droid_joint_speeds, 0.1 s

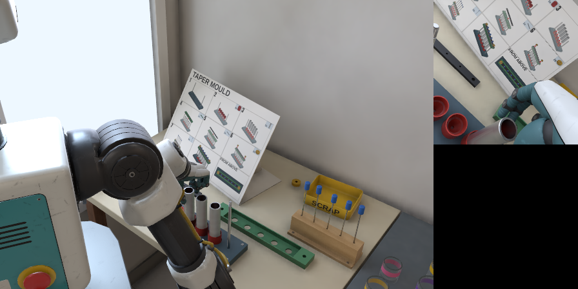R joints -10 21 118 -11 -87 57, 360 -391 912, 0 -2 -100, 64 -77 2, 39, tips 15 20 124, 24 73 125, 6 74 125, -10 40 66, -22 39 60. Torso joints 431. Base. Camera -556 -111 1729, 77 -30 -56, -36 -93 1

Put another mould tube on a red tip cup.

[0.07, 0.06, 0.13, 0.07, -0.19, -0.03, 0.60, 0.000, 0.000, 0.000, 0.000, 0.000, 0.000, 0.000, 0.000, 0.000, 0.000, 0.000, 0.000, 0.000, 0.000, 0.000, 0.000, 0.000, 0.000, 0.00]
